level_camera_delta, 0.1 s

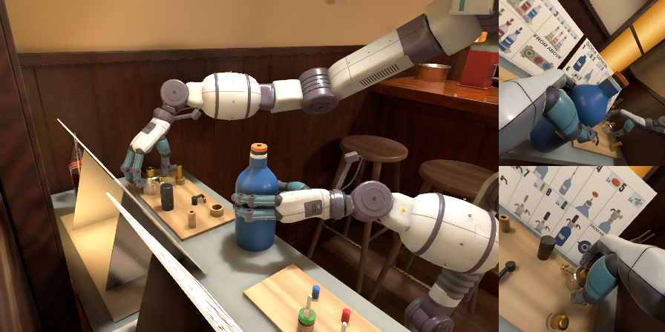R -276 436 887, 0 100 0, -67 0 -75, 68, tips 21 14 153, 30 102 155, 6 102 155. L 28 370 679, -75 17 64, 65 0 76, 88, tips 22 -6 153, 31 -113 155, 8 -114 154. Base. Camera 498, 1 40 91, 100 -3 0

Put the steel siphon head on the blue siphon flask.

R499517499500500500501t500499500i500500500m500500500 L500505500500500500485t498463496i498525500m500514499 B500500500
